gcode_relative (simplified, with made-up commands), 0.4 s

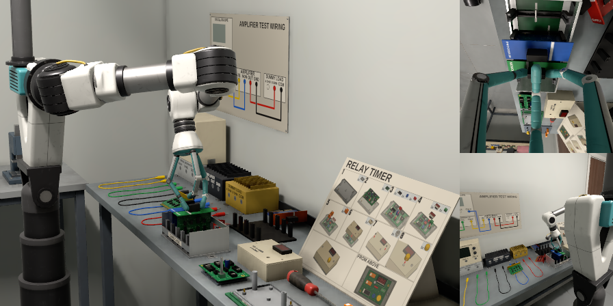R 375 -213 113, -3 -37 -93, 87 -46 16, 39, tips 0 -24 200, 19 14 199, 27 -16 165. Base. Camera -434 -2036 676, 44 87 -21, 89 -45 0

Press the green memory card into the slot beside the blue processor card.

G91 G1 X0.0 Y0.0 Z0.0 A0.0 B0.0 C0.0 S43.2
M100 (thumb) 0.0 -6.9 0.9
M100 (index) 4.5 3.5 0.6
